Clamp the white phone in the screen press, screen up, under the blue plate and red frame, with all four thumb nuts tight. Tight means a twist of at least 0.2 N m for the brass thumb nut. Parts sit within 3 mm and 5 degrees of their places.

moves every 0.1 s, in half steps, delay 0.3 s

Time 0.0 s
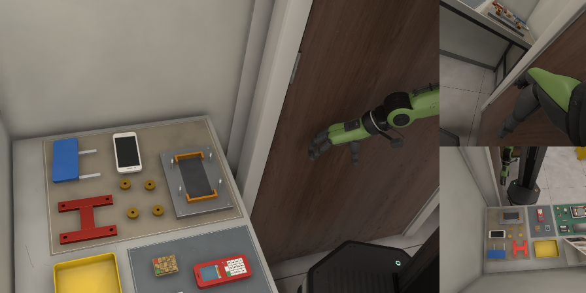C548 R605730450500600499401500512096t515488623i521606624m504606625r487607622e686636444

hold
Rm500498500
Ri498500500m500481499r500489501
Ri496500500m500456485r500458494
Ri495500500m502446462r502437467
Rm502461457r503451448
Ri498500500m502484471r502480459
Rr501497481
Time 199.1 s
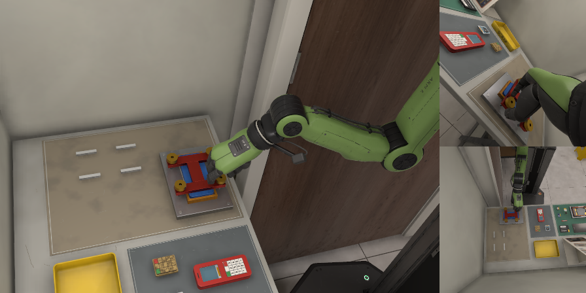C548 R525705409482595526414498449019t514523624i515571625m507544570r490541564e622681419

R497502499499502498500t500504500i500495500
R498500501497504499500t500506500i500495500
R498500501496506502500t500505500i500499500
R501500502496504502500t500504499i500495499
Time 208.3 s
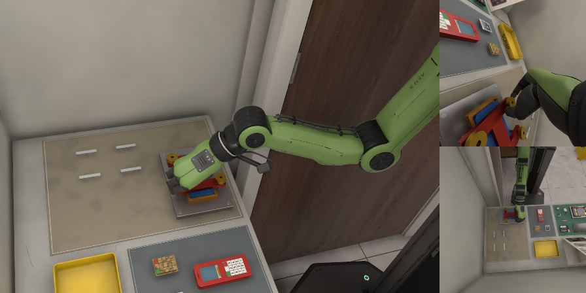C548 R503706402470590532425498434011t515528624i515565626m507543574r490540566e605676414

R496498504471538481500t503526490i504474489m500500497r500500497
R496498504469542482500t504526490i505473489m500500497r500500497
R497498504470544484500t504526490m500500497r500500497
R500498504470544488500t508526490m500500497r500500497
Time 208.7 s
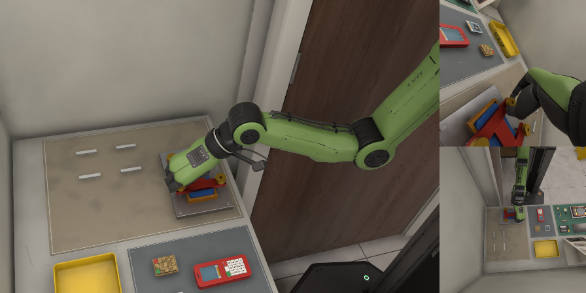C548 R503706402482595525416498446008t515530624i517563625m507544572r490540564e602675414

R499498507470544493500i505474489m500500497r500500497
R500500509471544495500
R501500506470544497500m500500497r500501498
R503500505469544500500
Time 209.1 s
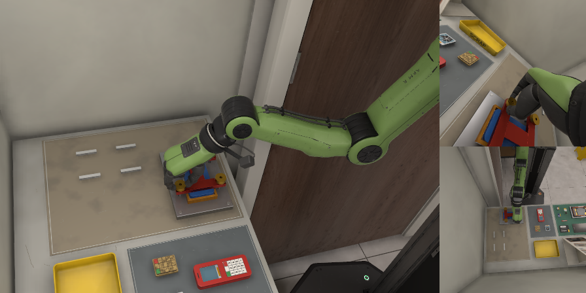C548 R503706402497600503402498480008t514530624i515563625m507544567r490540559e598673417

R503500505468544503500
R505500506470540503500m500501498r500501499
R504500504481526503500
R503500501492510502500
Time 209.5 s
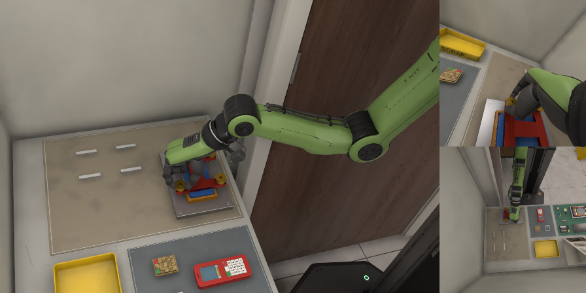C548 R503706403497599484400498508008t515531624i516563625m507544565r490541557e599674419

Rr500501499
hold
Rt504519493i503480492
R503500501500500500500t501507498i500493498
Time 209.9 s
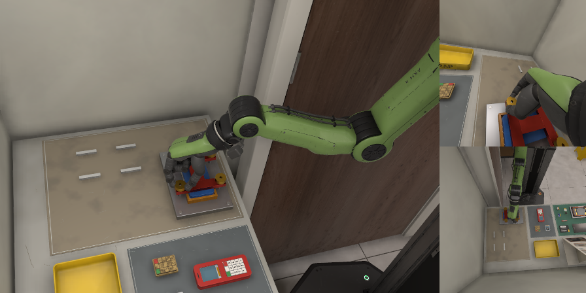C548 R503706403492596473403498524008t515531624i516563625m507545563r490542557e602675420

R502498499502498499500t500499500i500501500r500499501
R500496496519478497500t500498500i500501500
R497494495536454496500t500496500i500502500
R498494492543442497500t500496500i500503500
R500496491543440501500t500495501i500504500m500499505r500499504
R502500490541440506500m500498507r500499505
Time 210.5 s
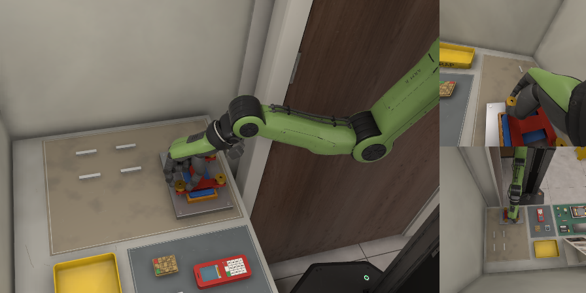C548 R503705403494597478402498518011t515529624i516567626m507545563r490542557e601675420

R503500492539442512500i499501500m500498507r500499506
R504500494539442516500t500499500m499500506r500499505
R506502495538448519500
R504504496524466513500r500500502
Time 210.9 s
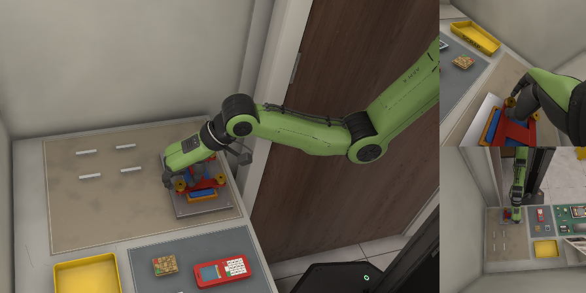C548 R503705402495599510405498469018t515524624i516571626m507543569r490541561e598673416

R501504497t500505500i500494500m500501502
R500504500500500500500r500500501
R500502500497504499500t500505500i500493500
R499502503496504502500t500504500i500493500
